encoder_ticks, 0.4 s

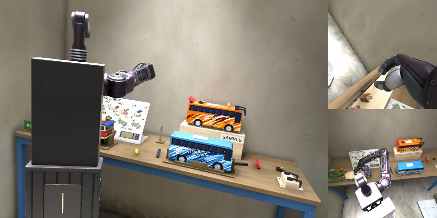R joints 105 34 -116 114 105 -33 -16, 417 9 1009, 0 0 -100, 9 100 0, 25, tips 12 21 105, 20 58 106, 5 58 105, -8 34 56, -18 33 50. Torso joints 710. Base. Camera -1023 -192 1358, 96 -18 -20, -16 -98 11
3239,2439,728,3341,3237,1668,1872,25,12,21,105,20,58,106,5,58,105,-8,34,56,-18,33,50,710,0,0,2048

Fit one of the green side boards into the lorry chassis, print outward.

3240,2437,728,3340,3237,1667,1874,25,12,20,105,20,58,106,5,58,105,-8,34,56,-18,33,50,710,43,39,2046
